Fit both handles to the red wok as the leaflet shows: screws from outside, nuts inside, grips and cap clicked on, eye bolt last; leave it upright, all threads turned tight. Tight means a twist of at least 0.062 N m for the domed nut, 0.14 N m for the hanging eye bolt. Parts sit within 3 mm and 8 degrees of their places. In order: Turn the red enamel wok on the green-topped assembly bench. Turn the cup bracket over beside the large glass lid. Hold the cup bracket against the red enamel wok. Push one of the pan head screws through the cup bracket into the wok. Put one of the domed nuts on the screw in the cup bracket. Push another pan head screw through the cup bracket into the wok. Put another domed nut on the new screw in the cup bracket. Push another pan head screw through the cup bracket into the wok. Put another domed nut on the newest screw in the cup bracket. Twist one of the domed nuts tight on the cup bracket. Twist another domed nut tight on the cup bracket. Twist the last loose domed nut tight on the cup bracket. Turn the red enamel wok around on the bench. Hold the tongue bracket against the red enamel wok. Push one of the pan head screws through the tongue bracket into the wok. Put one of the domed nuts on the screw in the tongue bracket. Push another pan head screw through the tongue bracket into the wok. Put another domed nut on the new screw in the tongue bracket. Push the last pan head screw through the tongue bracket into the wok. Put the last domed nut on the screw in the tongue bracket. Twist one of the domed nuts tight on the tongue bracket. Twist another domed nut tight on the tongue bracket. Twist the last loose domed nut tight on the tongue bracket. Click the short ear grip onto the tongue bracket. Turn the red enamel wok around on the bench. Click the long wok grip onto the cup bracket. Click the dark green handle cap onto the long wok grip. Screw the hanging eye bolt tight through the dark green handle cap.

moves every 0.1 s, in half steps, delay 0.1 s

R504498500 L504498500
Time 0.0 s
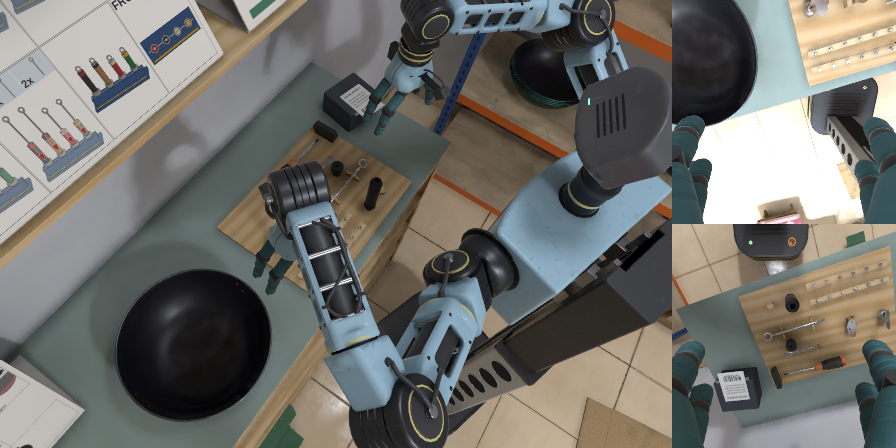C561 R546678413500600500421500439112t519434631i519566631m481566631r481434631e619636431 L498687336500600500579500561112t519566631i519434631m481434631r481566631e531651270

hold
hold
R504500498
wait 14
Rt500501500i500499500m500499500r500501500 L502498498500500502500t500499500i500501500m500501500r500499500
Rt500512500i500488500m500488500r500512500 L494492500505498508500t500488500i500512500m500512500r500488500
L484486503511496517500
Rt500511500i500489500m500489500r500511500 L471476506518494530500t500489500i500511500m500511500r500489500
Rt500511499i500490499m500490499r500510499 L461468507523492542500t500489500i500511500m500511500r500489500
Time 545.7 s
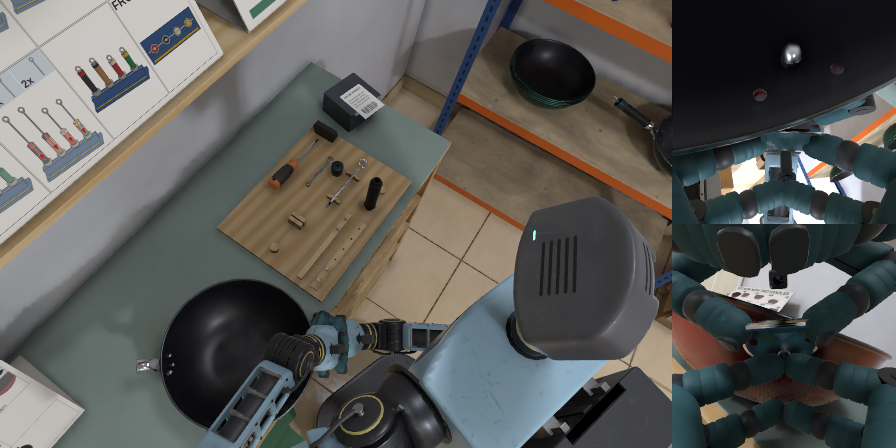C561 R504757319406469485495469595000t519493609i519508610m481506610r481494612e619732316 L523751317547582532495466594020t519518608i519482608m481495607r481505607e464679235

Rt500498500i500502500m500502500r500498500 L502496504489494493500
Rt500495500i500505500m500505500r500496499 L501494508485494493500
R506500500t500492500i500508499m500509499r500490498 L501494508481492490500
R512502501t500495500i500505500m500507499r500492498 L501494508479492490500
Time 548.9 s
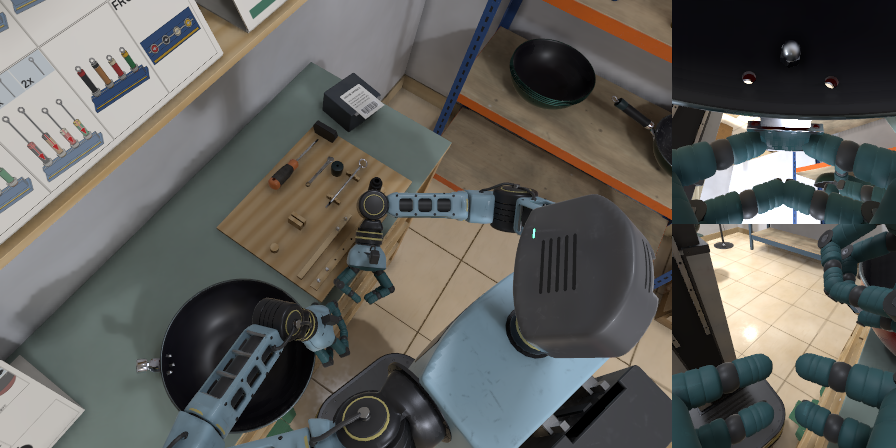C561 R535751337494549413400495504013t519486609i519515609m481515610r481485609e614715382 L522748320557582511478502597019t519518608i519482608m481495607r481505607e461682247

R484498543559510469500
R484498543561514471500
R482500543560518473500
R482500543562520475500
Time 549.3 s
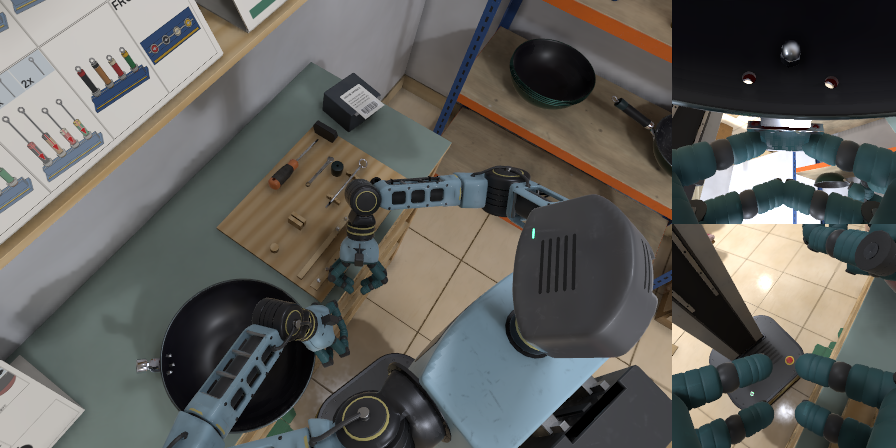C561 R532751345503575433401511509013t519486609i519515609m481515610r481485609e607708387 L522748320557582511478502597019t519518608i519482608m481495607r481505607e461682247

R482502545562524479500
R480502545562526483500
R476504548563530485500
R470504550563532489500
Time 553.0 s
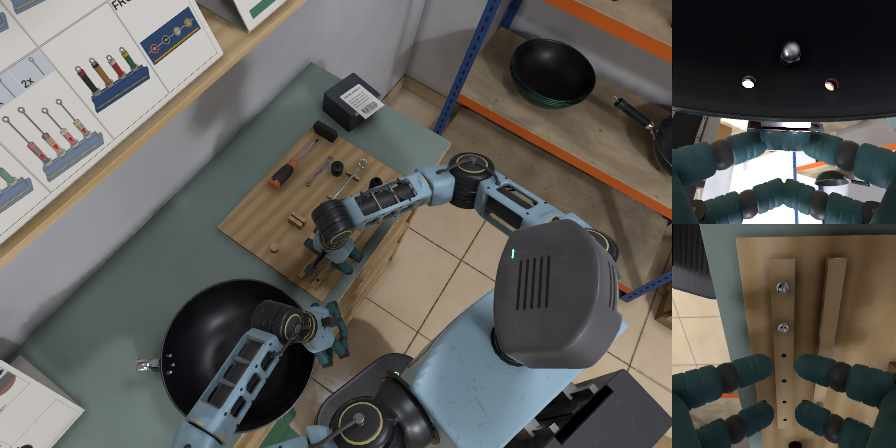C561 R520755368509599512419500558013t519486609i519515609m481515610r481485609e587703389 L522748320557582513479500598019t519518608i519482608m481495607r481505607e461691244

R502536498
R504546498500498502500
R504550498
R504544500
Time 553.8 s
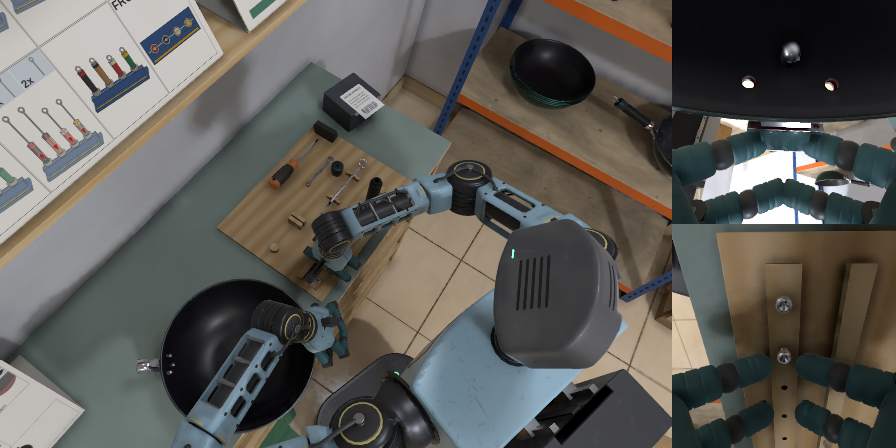C561 R520766367508599512418500558013t519486609i519515609m481515610r481485609e587707387 L522748320557582513479500598019t519518608i519482608m481495607r481505607e461691244

hold
hold
Rt500505500i500495500m500494500r500505500
hold
Rt500505500i500495500r500505500
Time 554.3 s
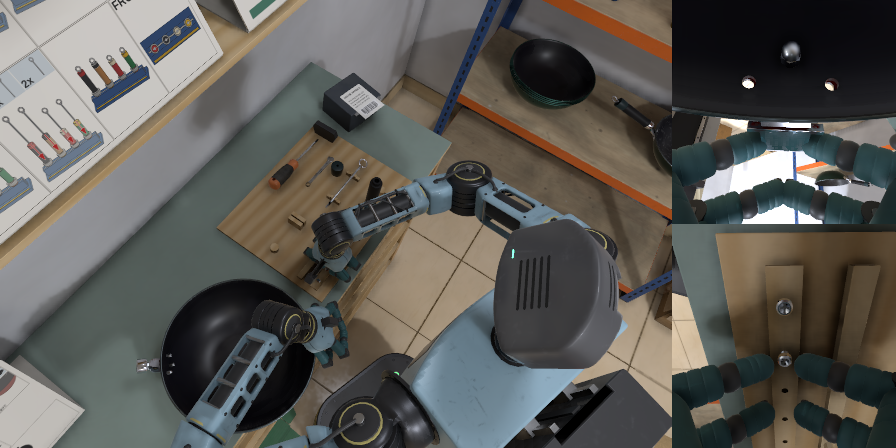C561 R520766367508599512418500558009t519488609i519513609m481513610r481487609e587707387 L522748320557582513479500598019t519518608i519482608m481495607r481505607e461691244

Rt500505500i500495500m500494500r500505500
Rt500505500i500495500m500494500r500505500
Rt500500499i500500499r500505500
Rt500501499i500498498m500499498r500502498
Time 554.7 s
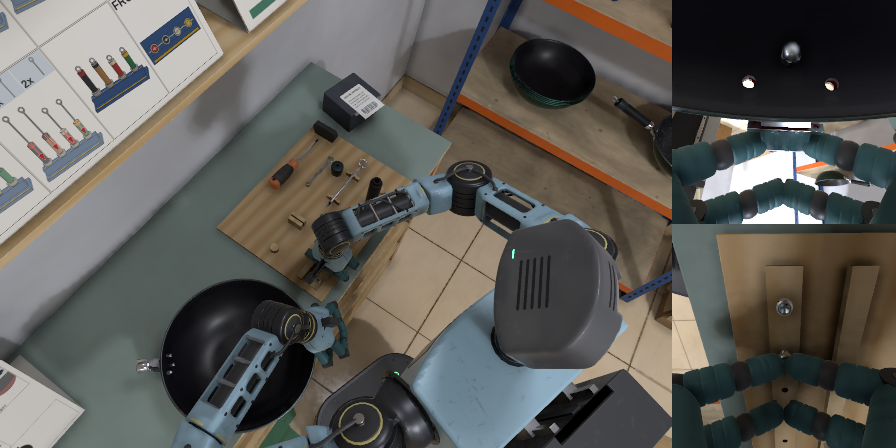C561 R520766367508599512418499558000t519493610i519508610m481506610r481493610e587707387 L522748320557582513479500598019t519518608i519482608m481495607r481505607e461691244

Rt500502497i500496496m500497496r500503496
R502500500t500503499i500495498r500504497
Ri500496499m500497498r500503498
hold
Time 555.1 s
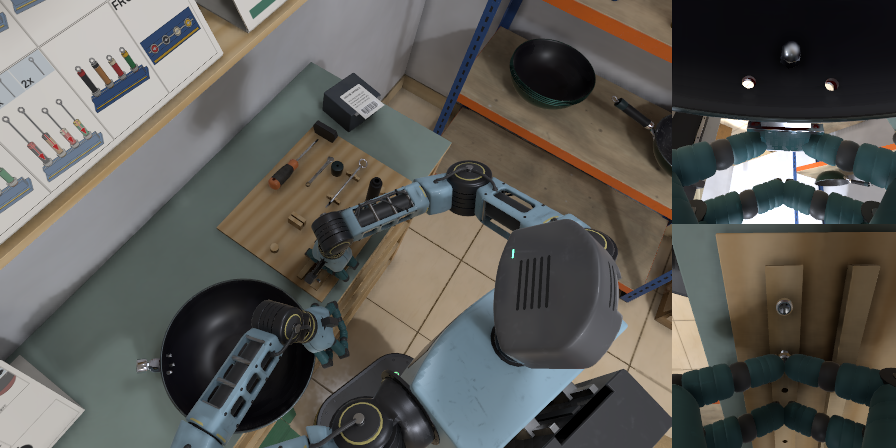C561 R520766367508599512418500558000t519493609i519508609m481506608r481494608e588707387 L522748320557582513479500598019t519518608i519482608m481495607r481505607e461691244

R502498500i500496497
Rt500503498i500495497m500496498r500503498 Lt500490495i500516488
R502496500r500504498
R502492500t500504498
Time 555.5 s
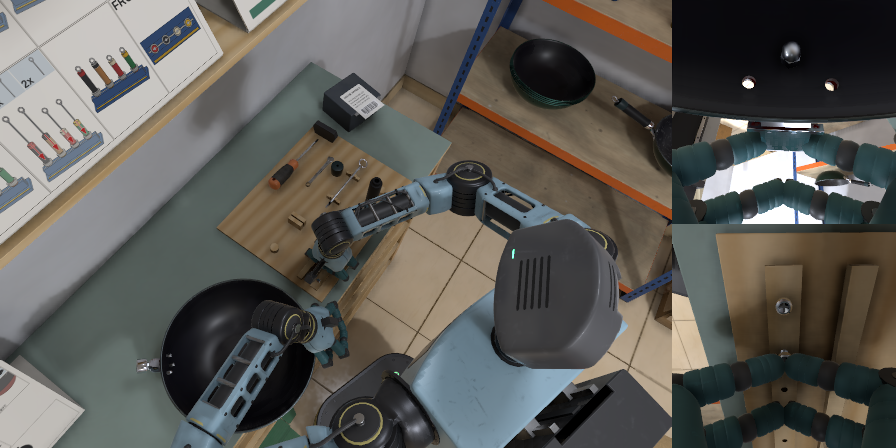C561 R520766367508599512418500558000t519493609i519508609m481506609r481494609e587707387 L522748320557582513479500598019t519518608i519482608m481495607r481505607e461691244

R502490500i500494496m500496497
R504486500r500504497
R504484500
R504480500
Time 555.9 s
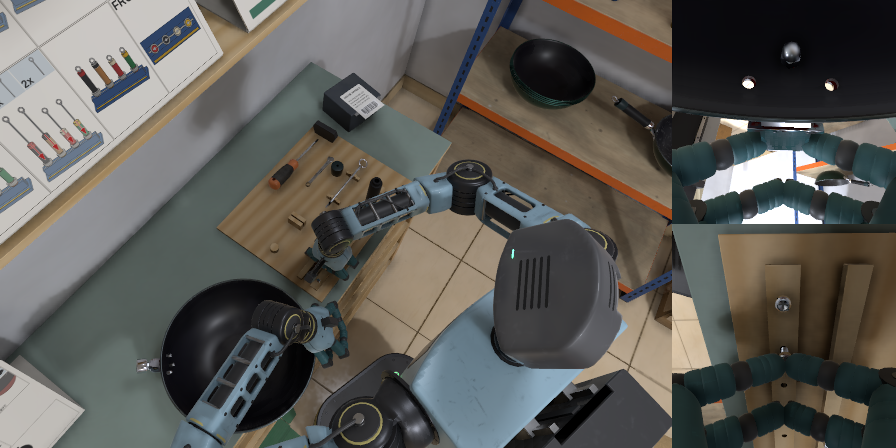C561 R520764367508599512418500558000t519493610i519508610m481506609r481494609e587707387 L522748320557582513479500598019t519518609i519482608m481495607r481505607e461691244

R502476498
R502472498
R502474498
R502478500
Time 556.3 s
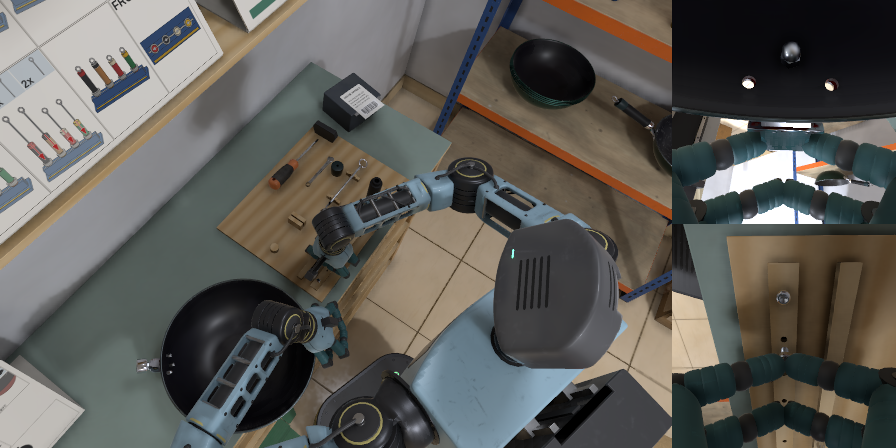C561 R520761367507599512418499558000t519493610i519508610m481506609r481494609e587706388 L522748320557582513479500598019t519518609i519482608m481495607r481505607e461691244

hold
hold
hold
hold
hold
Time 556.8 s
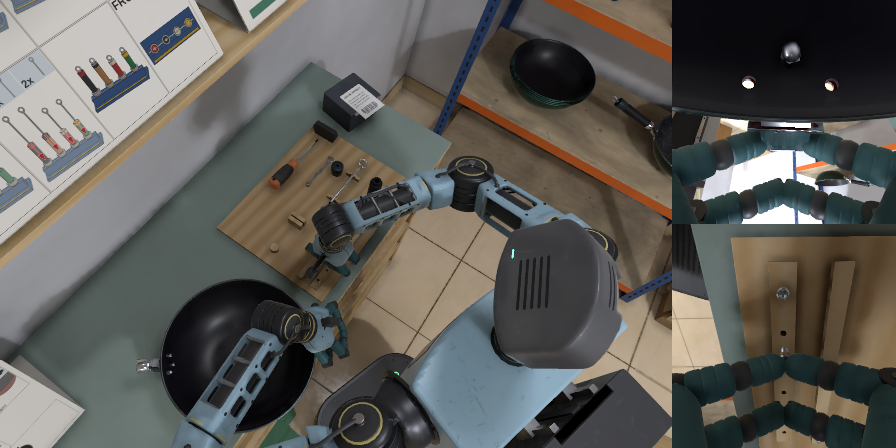C561 R520759367508599512418500558000t519493610i519508610m481506609r481494609e587705388 L522748320557582513479500598019t519518609i519482608m481495607r481505607e461691244

Rm500498500r500502500
hold
hold
Rr500502500
Rr500502501
hold
hold
Rr500502500
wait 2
R504496494493500507500
R507496489489498517500
R510494481479496530500
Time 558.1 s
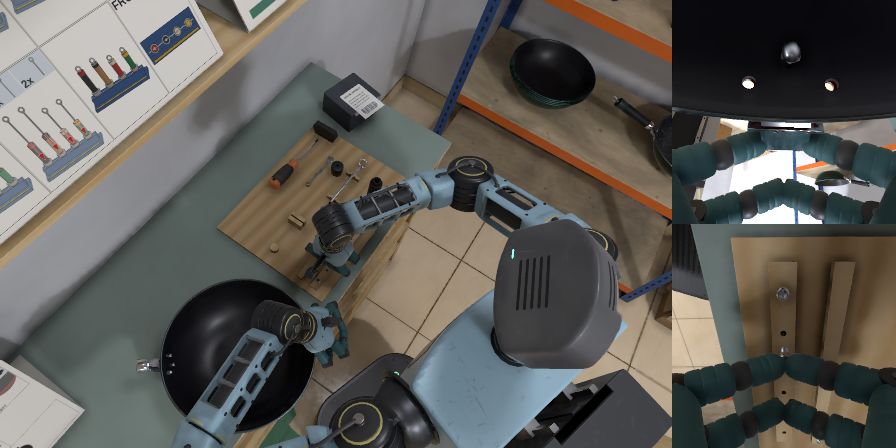C561 R520759367507599511418499558000t519493610i519508610m481506610r481493612e587705388 L522748320557582513479500598019t519518609i519482608m481495607r481505607e461691244

R512492477473494542500
R512490473466494547500
R514490471464496551500
R514490471464496551500e607528513
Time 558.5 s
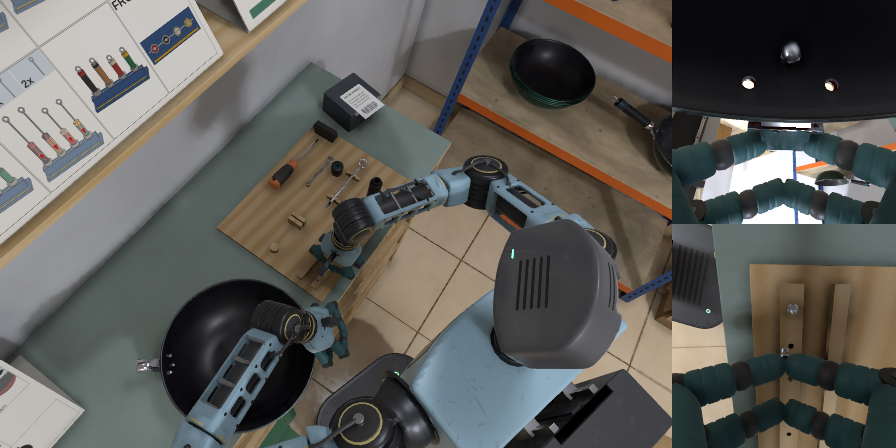C561 R520758364488599498418491556000t519493610i519508610m481506610r481493612e599709392 L522748320557581513479500598019t519518609i519482608m481495607r481505607e461691244

R512490471464498551500
R512492471462498551500
R511494469462498551500
R512494471462500551500
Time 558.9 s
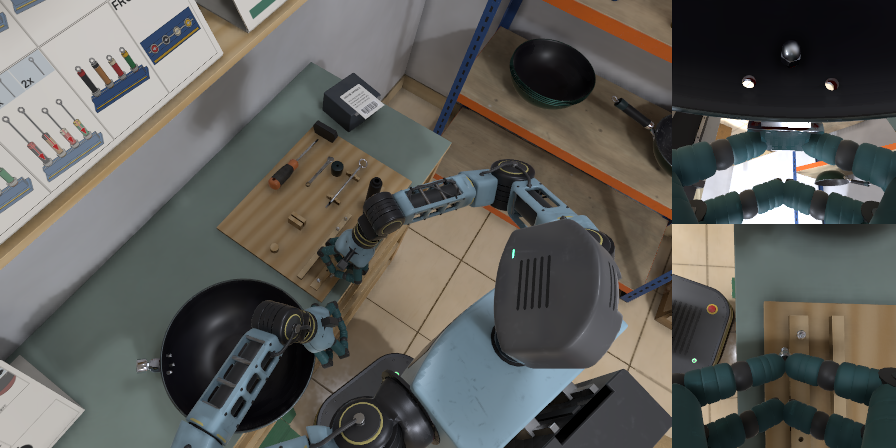C561 R521756358461590478421480558000t519493610i519508610m481506610r481493612e615713393 L522748320557581513478500598019t519518609i519482608m481495607r481505607e461691244

R513492469462502553500
R512494471462504553500
R511494469462506551500
R511494469460508551500
